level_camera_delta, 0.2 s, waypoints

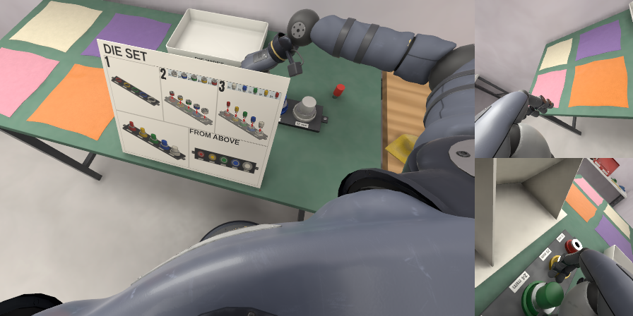R 45 514 457, 0 100 0, -100 0 5, 51, tips 15 14 124, 24 79 125, 6 80 126, -10 40 66, -22 39 60. L -547 243 172, 0 100 0, 34 0 -94, 96, tips 15 12 123, 21 -106 124, 4 -106 125, -13 -107 122, -28 -104 102. Base. Head -20 66. Camera 576, 0 91 41, 100 0 0

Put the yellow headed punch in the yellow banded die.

R501473502500500500501t500499500i500500500m500500500r500500500l501500499 L500500500 B500500501
